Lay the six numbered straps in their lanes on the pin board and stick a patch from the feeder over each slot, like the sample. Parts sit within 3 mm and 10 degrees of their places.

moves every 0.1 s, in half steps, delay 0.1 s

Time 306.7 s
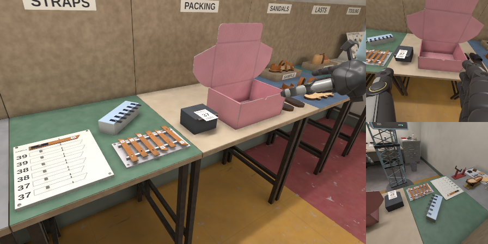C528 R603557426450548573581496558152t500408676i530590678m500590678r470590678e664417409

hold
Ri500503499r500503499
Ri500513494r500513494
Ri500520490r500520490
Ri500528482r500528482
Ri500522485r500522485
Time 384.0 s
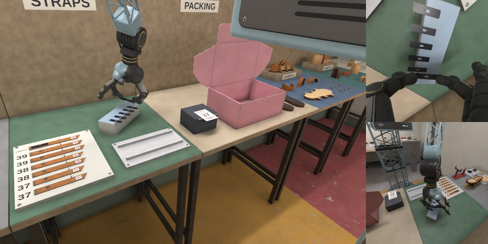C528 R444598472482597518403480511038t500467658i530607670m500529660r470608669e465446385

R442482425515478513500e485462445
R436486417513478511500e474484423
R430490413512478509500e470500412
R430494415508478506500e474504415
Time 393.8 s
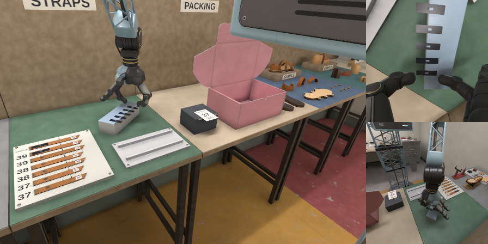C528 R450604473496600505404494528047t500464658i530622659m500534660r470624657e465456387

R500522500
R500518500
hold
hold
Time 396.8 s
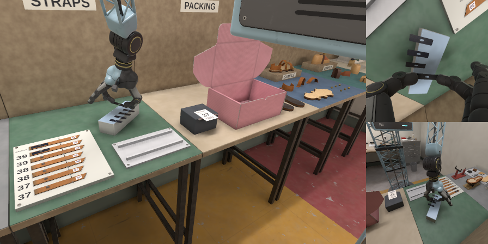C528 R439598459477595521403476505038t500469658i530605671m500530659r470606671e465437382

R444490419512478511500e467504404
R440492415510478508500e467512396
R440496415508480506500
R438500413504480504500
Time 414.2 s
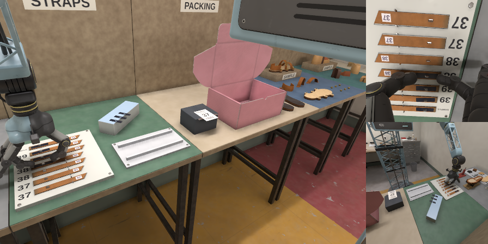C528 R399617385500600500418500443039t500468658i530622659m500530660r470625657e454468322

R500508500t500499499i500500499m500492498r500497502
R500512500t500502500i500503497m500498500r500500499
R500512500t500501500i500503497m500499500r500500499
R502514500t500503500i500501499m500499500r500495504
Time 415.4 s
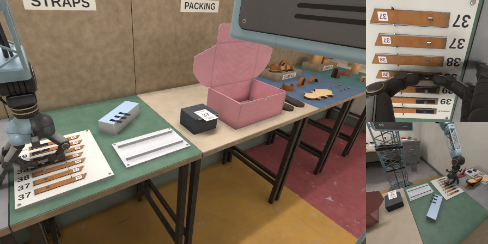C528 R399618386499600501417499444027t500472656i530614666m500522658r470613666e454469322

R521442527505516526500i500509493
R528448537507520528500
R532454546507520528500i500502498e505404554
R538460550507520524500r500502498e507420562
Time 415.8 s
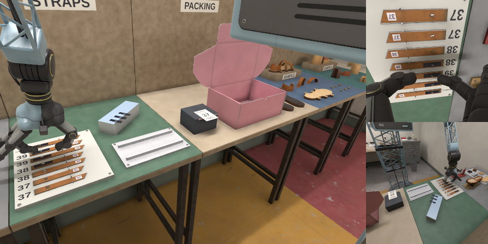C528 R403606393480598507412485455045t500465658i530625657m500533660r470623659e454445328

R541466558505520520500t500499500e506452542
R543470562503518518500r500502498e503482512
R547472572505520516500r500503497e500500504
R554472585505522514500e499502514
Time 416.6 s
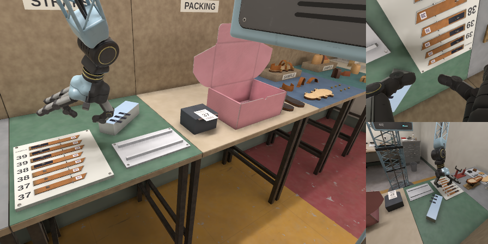C528 R423595423464591520407468482047t500464658i530625657m500534660r470622659e455439340

R559504595490526490500e521480613
R558510593487526485500e526482617
R546512578485524485500e523498597
R539514560485522485500e517512569
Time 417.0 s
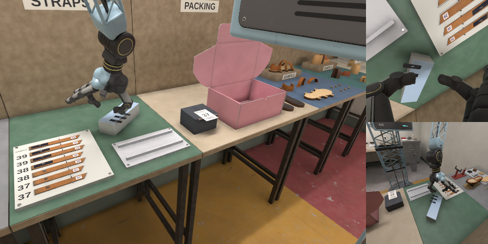C528 R436595443474594520404473502047t500464658i530625657m500534660r470622659e459435362

R532516550485520483500e506532540
R526520543483520483500e495560518
R522524537483520483500
R515526523487518485500
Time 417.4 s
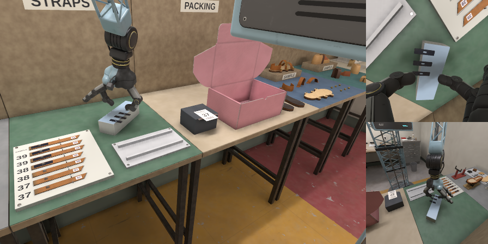C528 R443599454487598512403485519047t500464658i530625657m500534660r470622659e461442372

R509524512490512490500
R504514504
hold
R500498500500500500500
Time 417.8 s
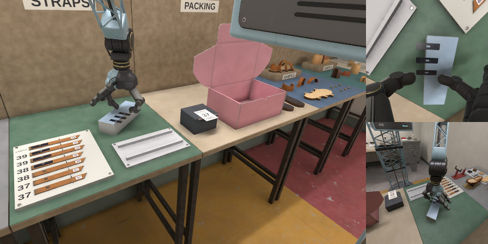C528 R445604458496600505404494528047t500464658i530625657m500534660r470622659e460452374

hold
hold
R500512500
R500524500500502500500
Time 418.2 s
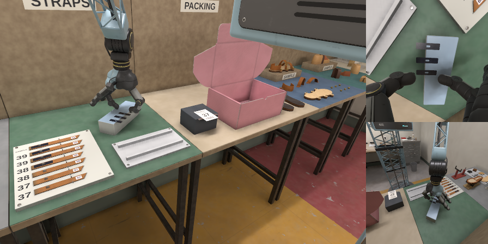C528 R445604458496600505404494528047t500464658i530625657m500534660r470622659e460453374

R500526500
R498518500
hold
hold
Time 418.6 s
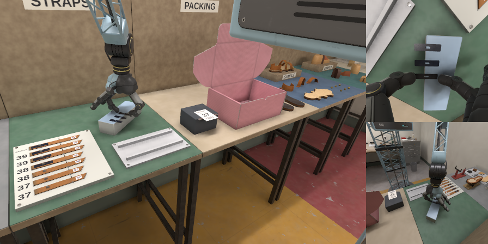C528 R445608458496600505405495529047t500464658i530625657m500534660r470622659e460456375

Rr500502498
Rt500503500m500496501
Rt500504500
Rm500495500r500503497
R502504500t500499500m500499499r500503497
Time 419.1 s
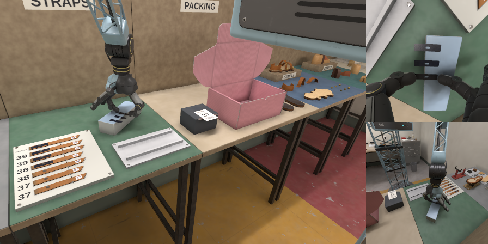C528 R445608458496600505405494529044t500465658i530625657m500532660r470621660e460456375

Rt500499500i500494505m500497499r500500499
Rt500499500i500493506m500498499r500497502
Rt500503499i500493506m500495499r500496503
Ri500492506r500498502
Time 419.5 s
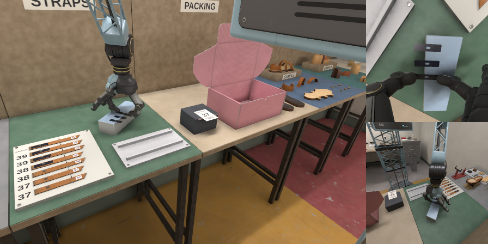C528 R445608458496600505405494529042t500465658i530621660m500531659r470617663e460456375

Ri500492506
Ri500492506r500502499
Ri500493505
R498490494504496502500
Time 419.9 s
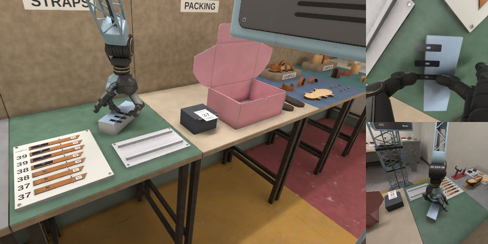C528 R445608458496600505405495529039t500467657i530611668m500529659r470615666e460456375

R495474488508492506500
R487466475511486513500
R484468465513482515500
R480474459515482517500
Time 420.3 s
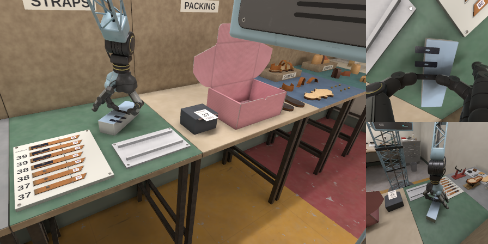C528 R443604455491599509403489523039t500467657i530608670m500528659r470612667e460449373

R476478451515482515500
R473480443513480515500
R465482430513478515500e483484429
R458484416513476513500e471506386
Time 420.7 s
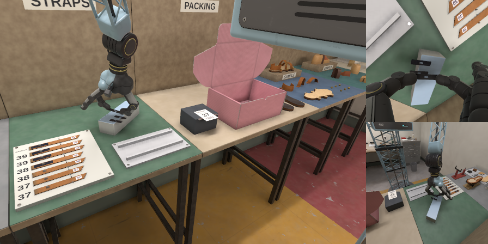C528 R438599445478596518403476508039t500467657i530608670m500528659r470612667e461436369

R451488403513474513500
R449494399510476510500
R451498401506476504500e489512397
R449502401504476500500
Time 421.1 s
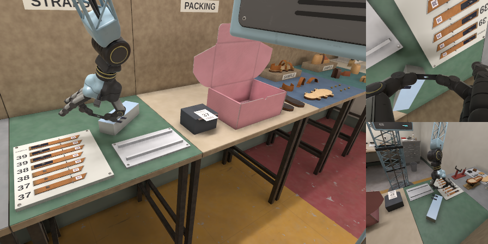C528 R429596425466592521406468489039t500467657i530607670m500528659r470612667e456438345

R449508399502476496500
R449514401498478492500
R452516412496478490500e503488480
R460520426495480486500e503482514
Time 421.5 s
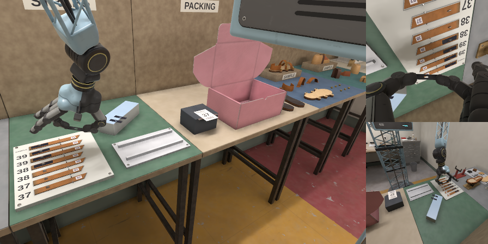C528 R418598404466593516408471472039t500467657i530607670m500528659r470612667e455437330

R467522434495482484500
R469518446495482484500e501494514
R474518455495484484500e497520486
R478520461495486482500e494540460
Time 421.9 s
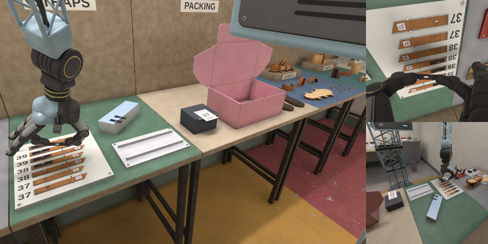C528 R410602389474596509411480460039t500467657i530607670m500528659r470612667e456435332

R482524465495486480500e493560442
R482532467493484478500e495572444
R483538469493482474500e496580460
R489540481495484478500
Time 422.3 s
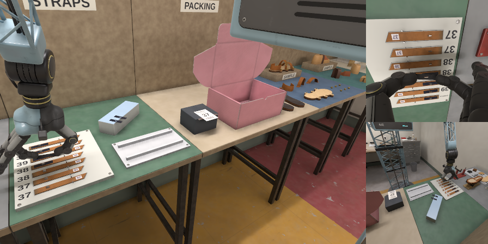C528 R405609380490599502414492449039t500467657i530607670m500528659r470612667e454451320

R494536492497490486500
R498520496498496494500
R500506498
hold
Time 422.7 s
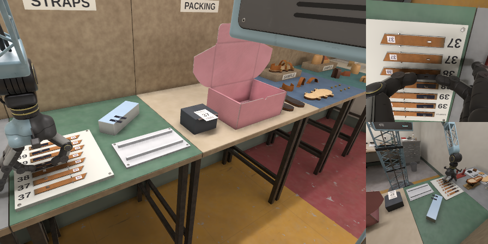C528 R404615378499600500418499443039t500467657i530607670m500528659r470612667e454459319

hold
R500504500
R500506498500502500500
R500508498
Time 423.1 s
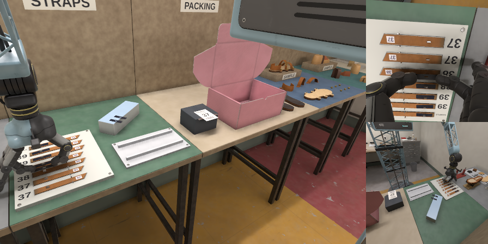C528 R404615378499600500418499443039t500467657i530607670m500528659r470612667e454459319

R500506498
R500506500
R500506500
R500506500
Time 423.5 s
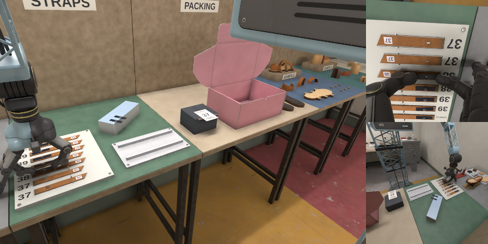C528 R404617377499600500417499444039t500467657i530607670m500528659r470612667e454461319

R500506500
R500504500
hold
hold
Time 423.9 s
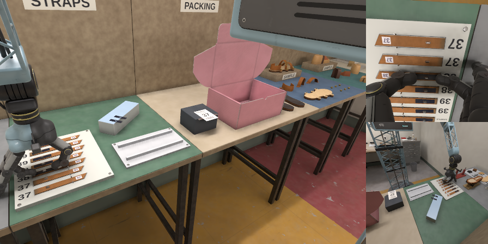C528 R404618377499600500417499444039t500467657i530607670m500528659r470612667e454462319

R500498500t500503500m500496500
Rt500501501i500504497m500499501r500505496
R500496500t500498502i500512491m500504502
R500496500t500496501i500514489m500507502r500512490
R500496500t500495501i500514489m500508502r500512490
R500496500t500495502
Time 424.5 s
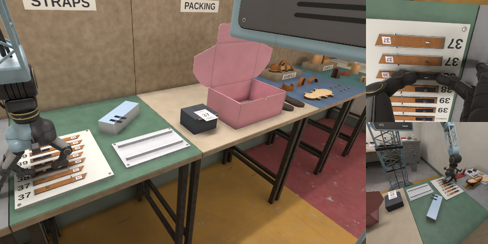C528 R404618377499600500417499444041t500466659i530616664m500531661r470615665e454462319

R500494500r500505496
Rt500499501m500501500r500502498
R502498500
hold
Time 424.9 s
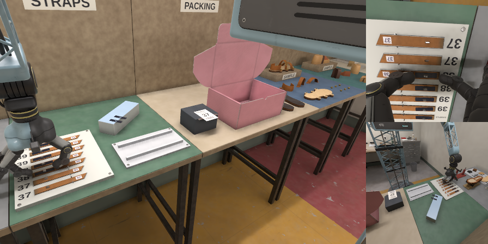C528 R404617377499600500417499444051t500462660i530625657m500536662r470624658e454461319

hold
R502500502t500502498m500498498
R502500502500500498500t500505498m500494498
R502502502t500505498m500491498
Rt500506498m500496499
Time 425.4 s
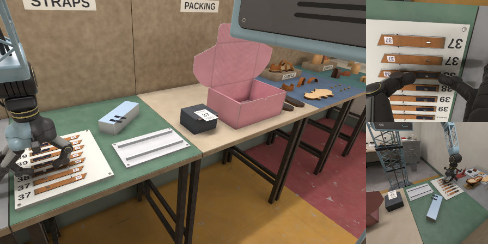C528 R404617377500600500417500444043t500465659i530625657m500532660r470625657e454461319

R500504500t500507499m500496500
R500504500t500500499m500495499
R500508500t500500499i500495504m500492499r500495504
R500510500t500502500i500499500m500498500r500499500
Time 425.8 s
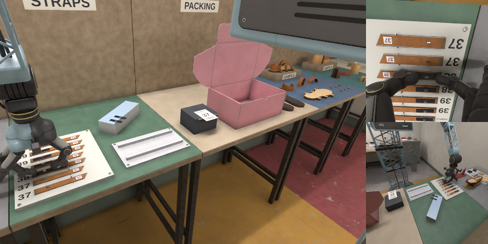C528 R404618377500600500417500444033t500469657i530624657m500525659r470624658e454462319

R502512500t500501500m500499500
R502514500t500503500i500497503m500499500r500497503
R502516500r500496504
Ri500494505r500494505
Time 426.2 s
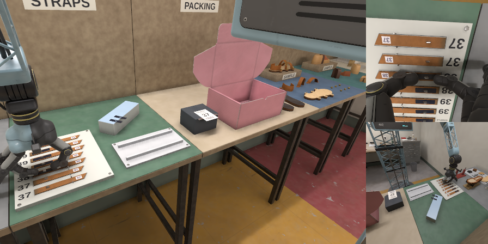C528 R404619378500600500417500444029t500471656i530621660m500523657r470621660e454463319

Ri500492506r500492506
Rt500502501i500492506m500500502r500492506
R502508500500500500500i500494505r500493505
R506488502502502506500t500499502i500499501m500503503r500499501
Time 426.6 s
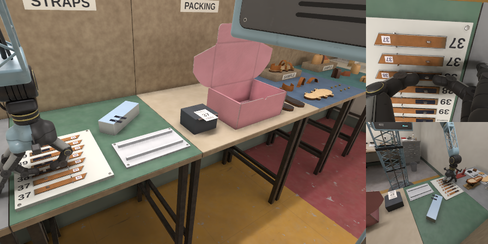C528 R404619378500600500417500444027t500472656i530614666m500521657r470613666e454463319

R510464508503506512500t500495502i500507494m500508502r500508494
R513452521503512518500t500492502i500511491m500512502r500513490
R517454529505516522500t500492501i500511491r500511491
R518462533505516524500
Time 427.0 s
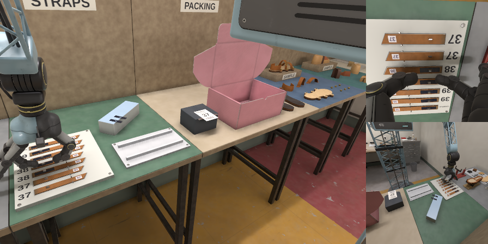C528 R406611382488599503413491451042t500466658i530621660m500532660r470622659e454449322

R521464531505516524500e508412580
R524468537505516520500t500499500e510428579
R526472543503516516500e508458542
R528478543503514514500e501494486
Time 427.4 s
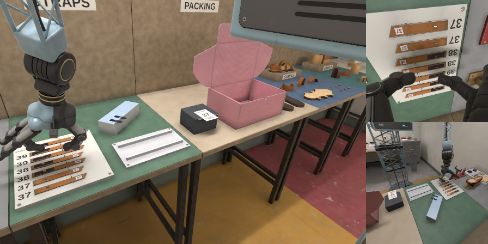C528 R411604390474596509410479461047t500464658i530624657m500534660r470624657e456435336

R526476545503514516500e496518452
R533474564503518516500e496524460
R544474586503524516500
R551478599501526512500
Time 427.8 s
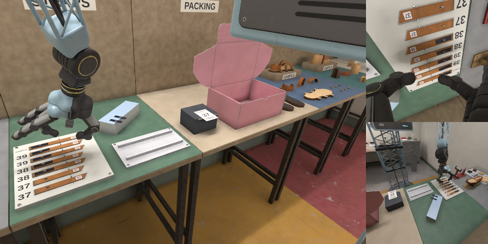C528 R417599401466593514409471471047t500464658i530624657m500534660r470625657e455437330

R555484601500524506500e499502552
R553490601498524500500
R553496597494526496500
R549502597490528490500e512492593
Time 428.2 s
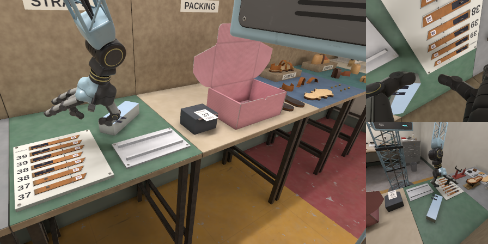C528 R428596422466592520406468489047t500464658i530624657m500534660r470625657e455438341

R550508591487526485500e510508579
R540510576487524483500e509516567
R529512559485522483500e504528544
R524514549485520483500e500538532
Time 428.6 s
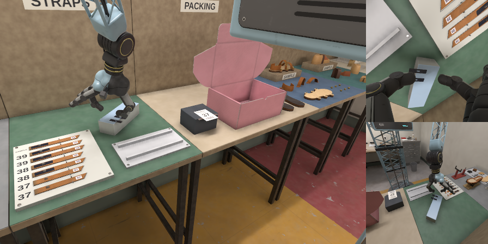C528 R438598440479596516403477509047t500464658i530624657m500534660r470625657e458438358

R524516545485520481500
R518520537487520483500
R515526525487518485500
R507518512492512490500
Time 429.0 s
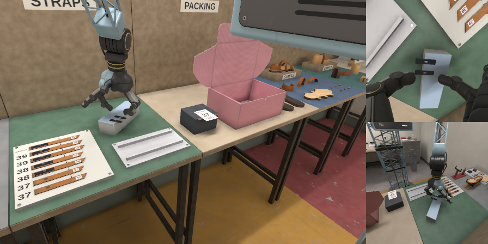C528 R442602449492599508404491525047t500464658i530624657m500534660r470625657e458447365

R502508504
R498500500500500500500
hold
R500500500
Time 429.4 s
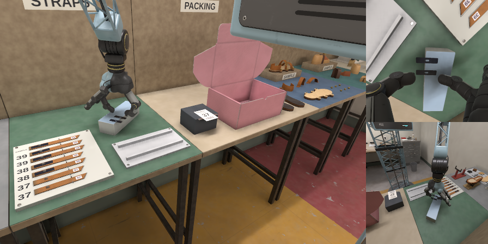C528 R443604450496600505404494528047t500464658i530624657m500534660r470625657e457452366

R502508498
R502518496
R500522498
R500518500
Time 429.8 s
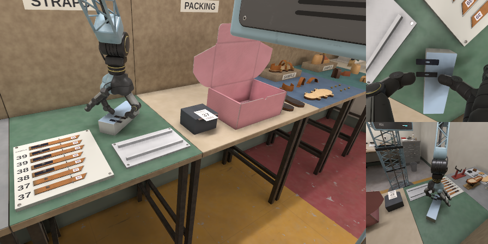C528 R443607449496600505404494528047t500464658i530624657m500534660r470625657e458454366

R500510500
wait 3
R500502500
hold
hold
Rt500501500m500499500
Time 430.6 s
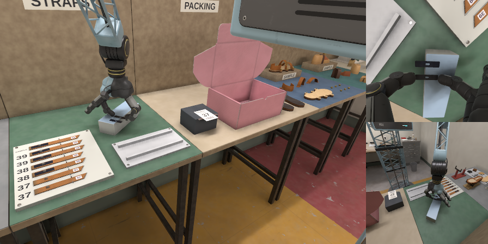C528 R442608449495600505404494528044t500465658i530624657m500532660r470625657e458456367

Rt500504500m500495500
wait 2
Rm500499500r500499501
Rt500503499i500494505m500497498r500494505
Ri500493506r500493506
Rt500504499i500493506m500496499r500492506
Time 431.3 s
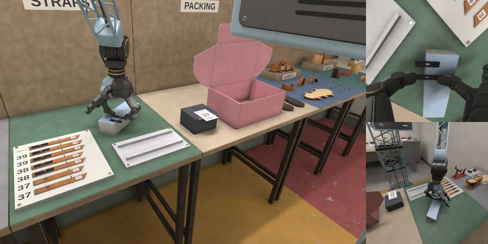C528 R443608449496600505404494528042t500466658i530622659m500531660r470622659e458456367

Ri500492506r500492506
Ri500492506r500492506
Ri500493505r500492505
R500498500i500494504r500492505
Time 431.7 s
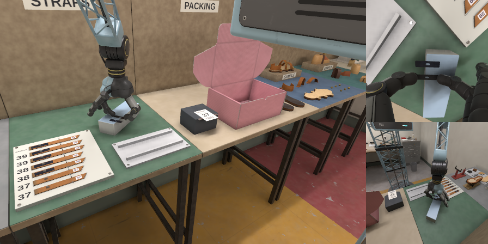C528 R443608449496600505404494528041t500468657i530613667m500532660r470612667e458456367

R498486494502496504500
R495472486506490508500
R491466474511486515500i500497501
R486468461515482517500
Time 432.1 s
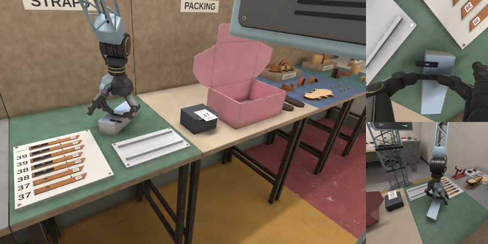C528 R442604447491599508403490523040t500468658i530608669m500531660r470606670e458451366

R482474453515480517500
R479478443515480515500e498458460
R475480437515480515500e489480429
R468482420513476515500e481504393
